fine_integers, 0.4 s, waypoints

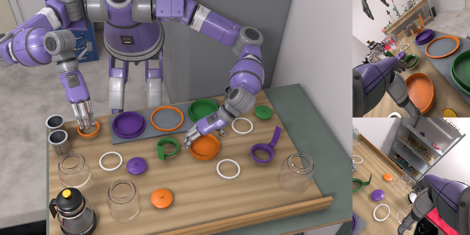R 540 -60 277, 1 0 -100, 91 42 1, 96, tips 15 -12 123, 21 106 124, 4 106 125, -13 107 122. L 469 322 64, 0 -3 -100, -25 97 -3, 96, tips 15 24 116, 21 -117 118, 4 -118 119, -13 -118 115. Base. Camera 1328 247 1125, -67 -2 -74, -3 100 0
54021,-6009,27655,16893,26446,65,9600,1504,-1209,12305,2109,10570,12422,397,10638,12530,-1254,10677,12160,46902,32161,6417,-4035,31146,-520,9600,1542,2376,11648,2118,-11692,11759,361,-11782,11872,-1256,-11804,11525,0,0,0

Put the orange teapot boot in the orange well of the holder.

54035,-6000,27632,16896,26446,57,9600,1492,-1200,12307,2112,10562,12425,393,10631,12533,-1256,10666,12164,46942,32152,3545,-4022,31060,-532,9600,1545,2395,11638,2105,-11642,11709,364,-11779,11878,-1253,-11821,11518,-9,-13,-1
